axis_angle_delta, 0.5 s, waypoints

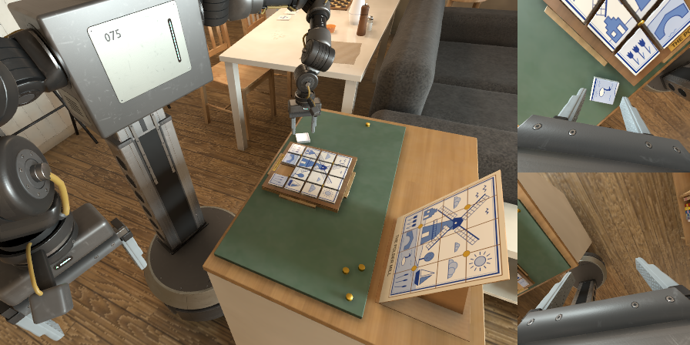R 498 -359 353, 0 0 -100, 0 -100 0, 110. L 282 431 58, 0 0 -100, -72 -70 0, 62. Base. Camera 788 -327 724, -51 51 -70, 75 66 -7

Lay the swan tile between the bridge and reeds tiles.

right position: 0.0 0.0 0.0
left position: -0.1 0.0 -2.5
base: 0.0 0.0 0.0
